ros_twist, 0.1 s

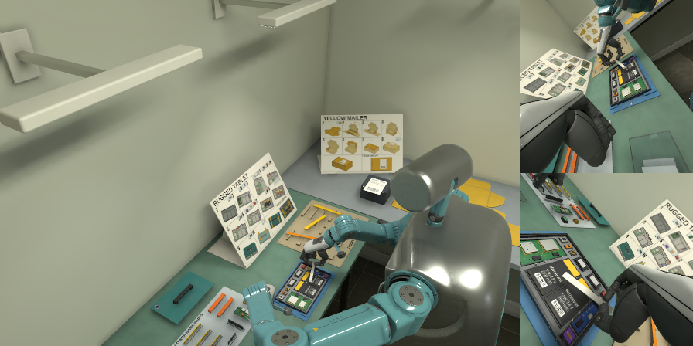R 439 -71 34, -2 0 -100, 97 25 -2, 0, tips 18 34 107, 19 55 107, 7 45 63. L 457 220 71, 0 0 -100, -42 91 0, 0, tips 21 -44 80, 17 -47 124, 6 -43 74. Base. Camera 14 922 1145, 46 -70 -55, -84 -54 -2

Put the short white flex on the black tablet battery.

right_twist: {linear: {x: -0.017, y: 0.164, z: -0.029}, angular: {x: 0.06, y: -0.05, z: -0.70}}
right_gripper: {position: 0.000}
right_thumb: {thumb_x: 0.000, thumb_y: 0.000, thumb_z: 0.000}
right_index: {index_x: 0.000, index_y: 0.000, index_z: 0.000}
right_middle: {middle_x: 0.000, middle_y: 0.000, middle_z: 0.000}
left_twist: {linear: {x: 0.000, y: 0.000, z: 0.000}, angular: {x: 0.00, y: 0.00, z: 0.00}}
left_gripper: {position: 0.000}
left_thumb: {thumb_x: 0.000, thumb_y: 0.000, thumb_z: 0.000}
left_index: {index_x: 0.000, index_y: 0.000, index_z: 0.000}
left_middle: {middle_x: 0.000, middle_y: 0.000, middle_z: 0.000}
cmd_vel: {linear: {x: 0.000, y: 0.000}, angular: {z: 0.00}}
